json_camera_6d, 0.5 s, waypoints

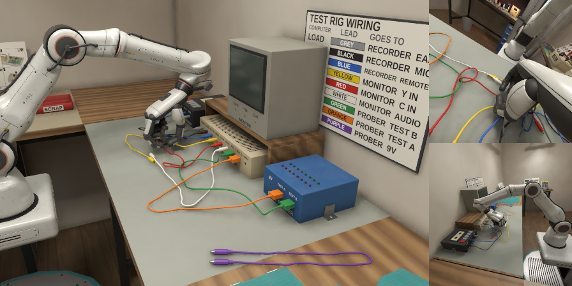R -161 16 1211, 2 96 27, -90 13 -41, 2, tips 24 49 155, 25 84 156, 9 62 105, -14 57 94, -30 56 84. Base. Camera 519, 0 -92 -40
{"arm": {"position": [-0.161, 0.016, 1.211], "rotation": [0.430, 0.236, -0.871, -0.903, 0.131, -0.410], "gripper": 0.002, "thumb": [0.024, 0.049, 0.155], "index": [0.025, 0.084, 0.156], "middle": [0.009, 0.062, 0.105], "ring": [-0.014, 0.057, 0.094], "little": [-0.030, 0.056, 0.084]}, "base": [0.000, 0.000, 0.000]}

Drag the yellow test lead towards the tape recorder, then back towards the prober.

{"arm": {"position": [-0.156, 0.033, 1.215], "rotation": [0.432, 0.234, -0.871, -0.902, 0.126, -0.414], "gripper": 0.003, "thumb": [0.025, 0.050, 0.154], "index": [0.026, 0.084, 0.157], "middle": [0.009, 0.062, 0.105], "ring": [-0.014, 0.057, 0.093], "little": [-0.030, 0.056, 0.085]}, "base": [0.000, 0.000, 0.000]}
